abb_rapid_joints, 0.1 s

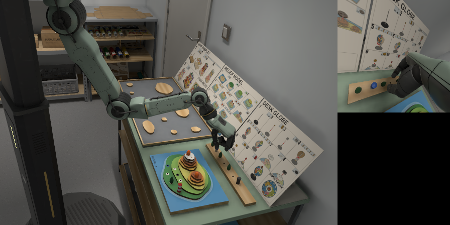R joints 39 22 87 -15 -72 22, 563 -442 86, 2 -5 -100, 48 -88 5, 12, tips 19 34 148, 21 78 150, 8 52 90, -14 48 79. Torso joints 680. Base. Camera -315 -1066 904, 55 64 -54, 79 -61 8
MoveAbsJ [39.5,22.1,87.3,-15.0,-72.3,21.6], vmax, fine, tool0;
g_MoveTo 11.9;
Set_thumb [19.3,34.3,148.3];
Set_index [20.5,78.2,150.3];
Set_middle [8.2,52.3,89.6];
Set_ring [-13.7,48.3,79.2];
Set_torso [680.3];
Set_base [0.0,0.0,0.0];

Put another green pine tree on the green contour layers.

MoveAbsJ [39.0,22.5,86.3,-15.1,-71.3,22.1], vmax, fine, tool0;
Set_thumb [19.4,34.3,148.3];
Set_index [20.4,77.3,150.2];
Set_middle [8.1,52.4,89.7];
Set_ring [-13.8,48.8,78.6];
